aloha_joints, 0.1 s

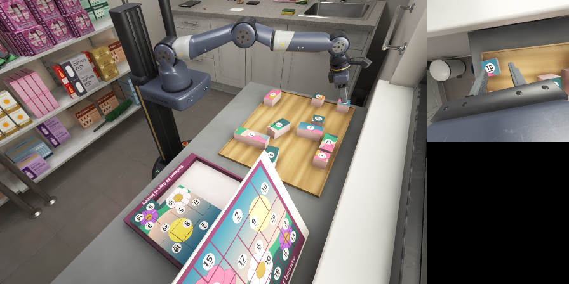R joints -17 81 10 -3 69 7, 800 212 89, 34 5 -94, 17 -99 1, 48. Torso joints 556. Base. Camera 844 -721 653, -46 56 -69, 83 56 -10
[-0.289, 1.418, 0.175, -0.047, 1.197, 0.128, 0.44, 0.556, 0.000, 0.000, 0.000]

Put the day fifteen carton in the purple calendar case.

[-0.286, 1.415, 0.179, -0.044, 1.195, 0.125, 0.44, 0.556, -0.001, 0.024, 0.000]
